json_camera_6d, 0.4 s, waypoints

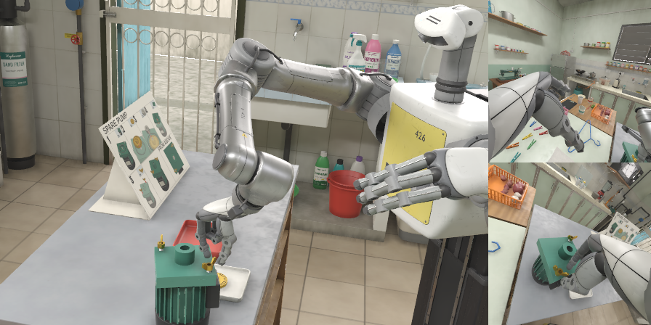R -61 189 1198, -6 92 38, -77 -28 57, 10, tips 16 32 134, 16 69 135, 7 47 81, -11 43 72. L 198 40 808, -71 39 59, 66 10 74, 104, tips 9 10 133, 25 -112 135, 7 -113 135, -11 -113 131. Base. Camera 818, 6 -92 -38
{"right": {"position": [-0.061, 0.189, 1.198], "rotation": [-0.631, 0.259, -0.731, -0.774, -0.281, 0.568], "gripper": 0.010, "thumb": [0.016, 0.032, 0.134], "index": [0.016, 0.069, 0.135], "middle": [0.007, 0.047, 0.081], "ring": [-0.011, 0.043, 0.072]}, "left": {"position": [0.198, 0.040, 0.808], "rotation": [-0.230, -0.918, 0.324, 0.664, 0.095, 0.741], "gripper": 0.104, "thumb": [0.009, 0.010, 0.133], "index": [0.025, -0.112, 0.135], "middle": [0.007, -0.113, 0.135], "ring": [-0.011, -0.113, 0.131]}, "base": [0.000, 0.000, 0.000]}

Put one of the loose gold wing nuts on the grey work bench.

{"right": {"position": [-0.062, 0.196, 1.201], "rotation": [-0.631, 0.256, -0.732, -0.773, -0.281, 0.568], "gripper": 0.007, "thumb": [0.016, 0.035, 0.134], "index": [0.017, 0.067, 0.135], "middle": [0.007, 0.047, 0.080], "ring": [-0.010, 0.043, 0.072]}, "left": {"position": [0.199, 0.040, 0.808], "rotation": [-0.229, -0.918, 0.323, 0.664, 0.095, 0.742], "gripper": 0.104, "thumb": [0.009, 0.010, 0.133], "index": [0.025, -0.112, 0.135], "middle": [0.007, -0.113, 0.135], "ring": [-0.011, -0.113, 0.131]}, "base": [0.000, 0.000, 0.000]}
